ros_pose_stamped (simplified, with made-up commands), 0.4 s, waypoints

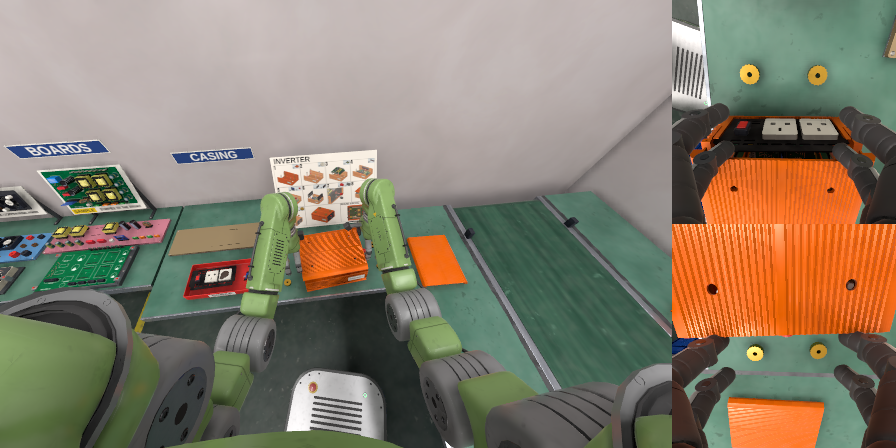R 560 -52 925, 0 -1 -100, 95 30 0, 91, tips 18 -54 147, 18 54 146, -18 54 147, -18 -54 147. L 477 203 923, 0 1 -100, 95 31 0, 92, tips 18 54 147, 18 -54 147, -18 -53 146, -18 54 147. Base. Head 7 52. Camera 109 10 1603, 61 7 -79, 12 -99 0
right_pose: {position: {x: 0.5604, y: -0.0517, z: 0.9249}, orientation: {x: 0.590, y: 0.808, z: -0.004, w: 0.005}}
right_gripper: {position: 0.0914}
right_thumb: {thumb_x: 0.0179, thumb_y: -0.0536, thumb_z: 0.1467}
right_index: {index_x: 0.0184, index_y: 0.0539, index_z: 0.1464}
right_middle: {middle_x: -0.0184, middle_y: 0.0539, middle_z: 0.1468}
right_ring: {ring_x: -0.0184, ring_y: -0.0538, ring_z: 0.1467}
left_pose: {position: {x: 0.4772, y: 0.2027, z: 0.9231}, orientation: {x: -0.586, y: -0.810, z: -0.004, w: 0.002}}
left_gripper: {position: 0.0923}
left_thumb: {thumb_x: 0.0184, thumb_y: 0.0542, thumb_z: 0.1467}
left_index: {index_x: 0.0184, index_y: -0.0541, index_z: 0.1469}
left_middle: {middle_x: -0.0184, middle_y: -0.0535, middle_z: 0.1464}
left_ring: {ring_x: -0.0184, ring_y: 0.0539, ring_z: 0.1468}
base: {forward: 0.0000, left: 0.0000, turn_left: 0.000}
head: {pan: 0.119, tilt: 0.902}

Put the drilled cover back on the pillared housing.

right_pose: {position: {x: 0.5612, y: -0.0481, z: 0.9251}, orientation: {x: 0.584, y: 0.812, z: -0.001, w: 0.002}}
right_gripper: {position: 0.0950}
right_thumb: {thumb_x: 0.0199, thumb_y: -0.0557, thumb_z: 0.1467}
right_index: {index_x: 0.0184, index_y: 0.0555, index_z: 0.1469}
right_middle: {middle_x: -0.0184, middle_y: 0.0542, middle_z: 0.1468}
right_ring: {ring_x: -0.0184, ring_y: -0.0539, ring_z: 0.1465}
left_pose: {position: {x: 0.4782, y: 0.1960, z: 0.9244}, orientation: {x: -0.583, y: -0.813, z: 0.000, w: -0.001}}
left_gripper: {position: 0.0921}
left_thumb: {thumb_x: 0.0184, thumb_y: 0.0543, thumb_z: 0.1467}
left_index: {index_x: 0.0184, index_y: -0.0544, index_z: 0.1469}
left_middle: {middle_x: -0.0184, middle_y: -0.0559, middle_z: 0.1466}
left_ring: {ring_x: -0.0184, ring_y: 0.0554, ring_z: 0.1467}
